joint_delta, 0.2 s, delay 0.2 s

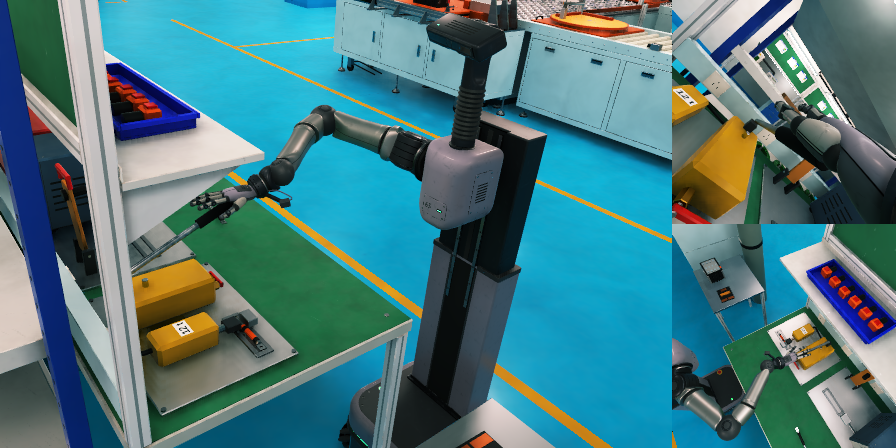R joints 111 71 61 110 25 43 -98, 603 -274 212, 50 -6 -86, 86 -10 51, 41, tips 58 74 73, 29 122 78, 5 132 82, -19 124 79. Torso joints 768. Camera 1219 910 956, -56 -67 -49, -79 61 7

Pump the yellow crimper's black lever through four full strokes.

R533479501473559499459501t500500500i500500500m500500500r500500500
